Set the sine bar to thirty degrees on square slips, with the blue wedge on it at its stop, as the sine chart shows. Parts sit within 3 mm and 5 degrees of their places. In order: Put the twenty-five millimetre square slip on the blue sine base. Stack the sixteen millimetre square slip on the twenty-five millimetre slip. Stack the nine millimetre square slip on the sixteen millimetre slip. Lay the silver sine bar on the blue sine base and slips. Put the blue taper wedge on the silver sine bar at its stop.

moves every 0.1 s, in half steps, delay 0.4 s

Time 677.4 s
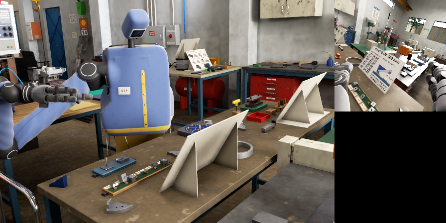C515 R417560545600507493495474403153t500408677i515590678m485590678e300634620

R503498503
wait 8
Rt500501500i500499500m500499500
R507504506496498506500t500509500i500491500m500491500
R514516507491496515500t500512500i500488500m500488500
R527530512485494526500t500511499i500489499m500489499
R540544515482490534500t500508499i500490499m500490499e467424480
R548554518478486540500t500507500i500489500m500489500e464406474
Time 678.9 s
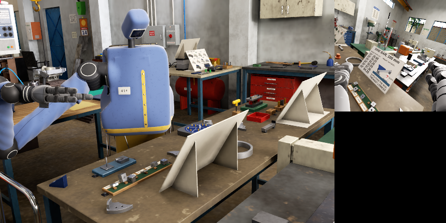C515 R418560545600507493495474403153t500409677i515589678m485589678e300634620

R553560520477486541500t500506500i500488500m500488500e485414461
R561566523474484544500t500506500i500488500m500488500
R567572527470484546500t500507500i500488500m500488500
R568572531468484547500t500508500i500488500m500488500
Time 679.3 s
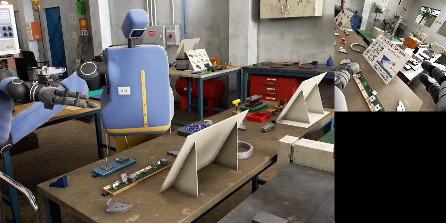C515 R424569547597526497507464407128t500423676i515574678m485574678e296624616

R568576535465484549500t500508500i500488500m500488500
R566572536464484547500t500509500i500488498m500488498e544424430
R561566534467484543500t500509500i500488493m500488493e531404441
R552560534470486540500t500510500i500488487m500488487e529400448
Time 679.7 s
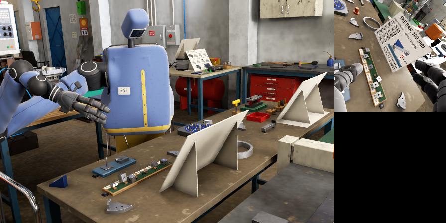C515 R436585552584553500530452418106t500431677i515559678m485559678e298609605

R545556533472486536500t500510500i500487485m500487485e535402450
R539546529477488532500t500510498i500489489m500489489e537412455
R527532521482492523500t500512490i500496494m500496494e531436467
R517518514489496514500t500512485i500498498m500498498e522456481
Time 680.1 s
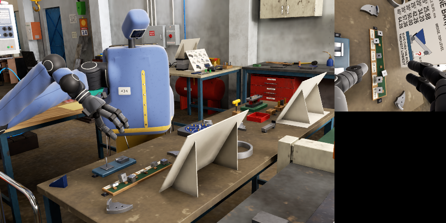C515 R449602559564577492555447436079t500442677i515543674m485543674e307595590

R506510508497498508500t500511485i500497500m500497500e504486494
R503496503t500510490i500497500m500497500e500492500
Rt500506499i500499500m500499500
Rt500501503i500496498m500496498
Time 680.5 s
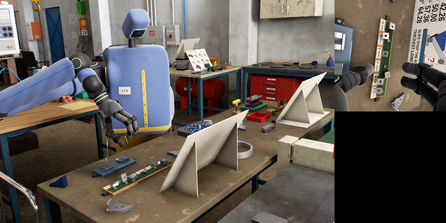C515 R455612563548586484570451449053t500457671i515532660m485532660e315577580

Rt500497501i500499500m500499500
Rt500500498
R504494505t500502497
hold
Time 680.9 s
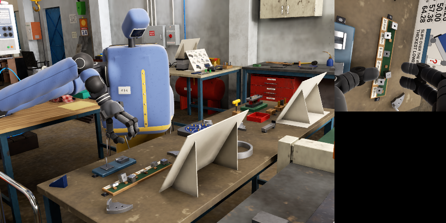C515 R456612563547587483571452449039t500468660i515529660m485529660e317574579

Rt500503499
Rt500502500
hold
hold
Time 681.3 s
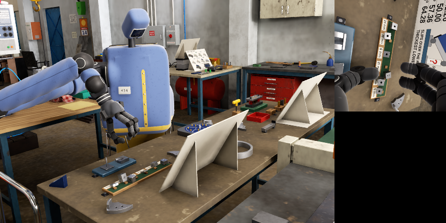C515 R456612564547587484571452449038t500468659i515528660m485528660e317574579

R504500498496496502500e491492504
R506504493493488505500e489468505
R504510485490476513500e497446499
R506510478487464519500e507424495
R507520477485454524500e517412490
R508516474483446525500e523392492
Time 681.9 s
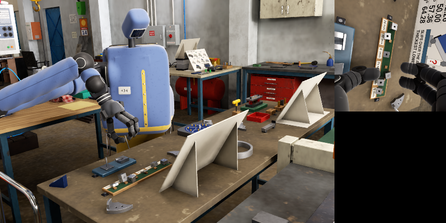C515 R456612563547587483572452450036t500470659i515528660m485528660e317572579

R507516475484442527500e536380493
R505514476485440526500e542376497
R505512476487440525500e549384498
R506512478490440526500e559394496
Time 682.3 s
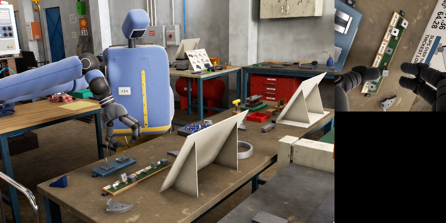C515 R457615559539591486587458474036t500470659i515528660m485528660e320557577

R507514477492438526500e568414492
R507514475493438525500e570442486
R507516475497438523500e570460484
R507518475499438522500e577444490
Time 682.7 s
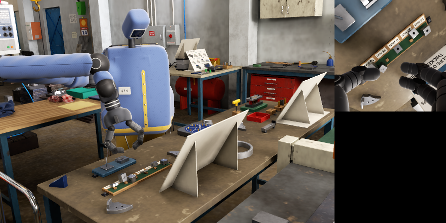C515 R458619554527596491595475519036t500470659i515528660m485528660e329531575

R507520475500440520500e579450491
R509520476502444519500e573470487
R507524482502458514500e555492486
R502524486501476508500
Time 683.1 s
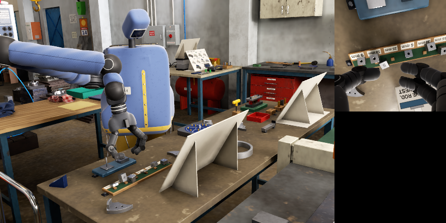C515 R459623548513599496579492560036t500470659i515528660m485528660e344517573

R499516494500490504500
R502506499
hold
hold
